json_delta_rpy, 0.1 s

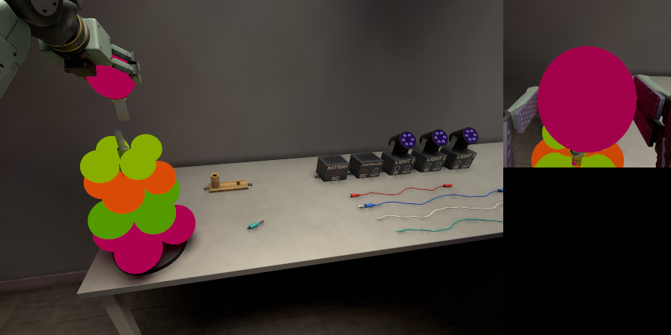R 820 204 513, 86 2 -51, 3 -100 1, 92. Base. Head -9 30. Camera 245 -14 587, 86 -14 -50, -16 -99 0

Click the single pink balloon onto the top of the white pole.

{"arm": {"position": {"x": -2.6, "y": 3.2, "z": -5.9}, "rotation": {"roll": 0.0, "pitch": 0.2, "yaw": -0.1}, "grip": 0.75}}
